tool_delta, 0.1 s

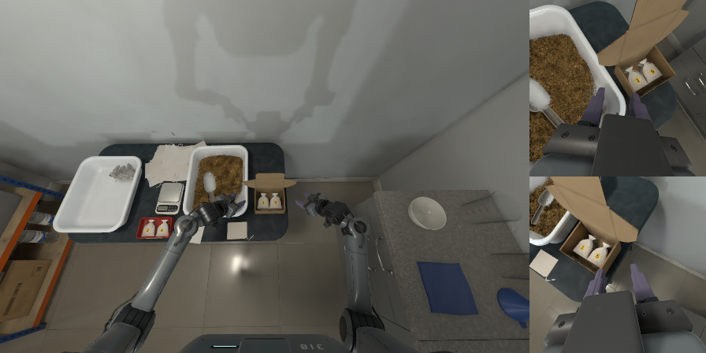R 179 808 243, -42 77 48, 76 0 65, 46. L -124 808 240, 41 77 50, 77 0 -63, 46. Base. Head 0 66. Camera 993, 0 91 41, 100 0 0

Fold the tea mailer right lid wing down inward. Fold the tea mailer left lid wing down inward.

R514522537500500500500 L514480538 B500500500 E501500
